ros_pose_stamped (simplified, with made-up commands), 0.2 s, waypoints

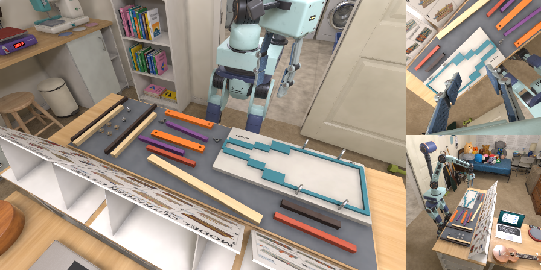R 481 194 354, -1 0 -100, -45 -89 1, 60. Base. Camera 951 230 610, -64 -31 -71, -42 91 -1
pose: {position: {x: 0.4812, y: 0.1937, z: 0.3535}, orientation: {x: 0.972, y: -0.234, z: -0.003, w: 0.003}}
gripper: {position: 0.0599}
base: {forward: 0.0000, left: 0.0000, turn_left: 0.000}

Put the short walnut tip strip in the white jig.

pose: {position: {x: 0.5052, y: 0.2417, z: 0.3525}, orientation: {x: 0.933, y: -0.359, z: 0.000, w: -0.003}}
gripper: {position: 0.0365}
base: {forward: -0.0001, left: -0.0001, turn_left: 0.000}
